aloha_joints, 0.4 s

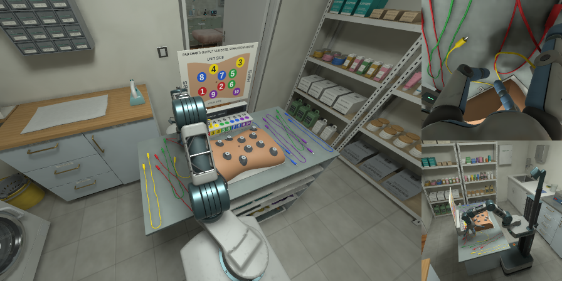R joints -21 25 38 79 6 79 80, 601 17 945, -28 0 -96, 0 -100 0, 19, tips 0 -19 157, 124 0 138, 0 19 157, -124 0 138. Torso joints 596. Base. Camera 15 133 1570, 65 -27 -71, -38 -93 0
[-0.367, 0.442, 0.655, 1.385, 0.110, 1.379, 1.389, 0.12, 0.000, -0.019, 0.157, 0.124, 0.000, 0.138, 0.000, 0.019, 0.157, -0.124, 0.000, 0.138, 0.596, 0.000, 0.000, 0.000]

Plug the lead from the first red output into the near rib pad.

[-0.349, 0.432, 0.688, 1.363, 0.115, 1.367, 1.377, 0.12, 0.000, -0.019, 0.158, 0.124, 0.000, 0.138, 0.000, 0.019, 0.157, -0.124, 0.000, 0.138, 0.596, 0.000, 0.000, 0.000]
